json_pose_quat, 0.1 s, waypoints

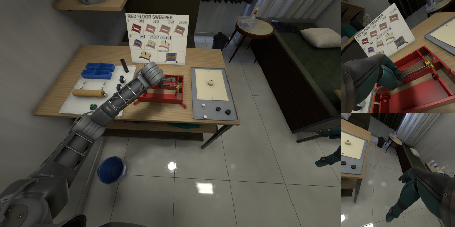R 450 -410 1077, -1 0 -100, 96 -29 -1, 96, tips 15 -12 123, 21 106 124, 4 106 125, -13 107 122. L 650 228 935, 7 2 -100, -93 -36 -7, 0, tips 14 -38 124, 24 -51 126, 6 -54 125, -10 -43 56. Base. Head 19 61. Camera 222 21 1445, 45 15 -88, 32 -95 0
{"right": {"position": [0.450, -0.410, 1.077], "rotation": [0.001, -0.804, -0.594, 0.004], "gripper": 0.096, "thumb": [0.015, -0.012, 0.123], "index": [0.021, 0.106, 0.124], "middle": [0.004, 0.106, 0.125], "ring": [-0.013, 0.107, 0.122]}, "left": {"position": [0.650, 0.228, 0.935], "rotation": [0.028, -0.824, 0.566, -0.022], "gripper": 0.000, "thumb": [0.014, -0.038, 0.124], "index": [0.024, -0.051, 0.126], "middle": [0.006, -0.054, 0.125], "ring": [-0.010, -0.043, 0.056]}, "base": [0.000, 0.000, 0.000], "head": [0.324, 1.071]}

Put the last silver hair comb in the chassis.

{"right": {"position": [0.450, -0.409, 1.077]}, "left": {"position": [0.650, 0.228, 0.929], "rotation": [0.025, -0.820, 0.572, -0.020], "thumb": [0.016, -0.046, 0.122], "index": [0.022, -0.046, 0.124], "middle": [0.005, -0.050, 0.124]}}
